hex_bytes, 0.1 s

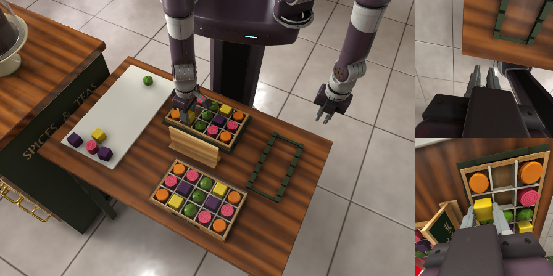R -66 872 634, 0 100 0, 48 0 88, 36. L 381 826 588, 0 100 -1, -88 0 48, 16. Base. Camera 939, 0 85 52, 100 0 0

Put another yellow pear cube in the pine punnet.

80A7FE84D800800800A6D800800800800800800D3A800800800
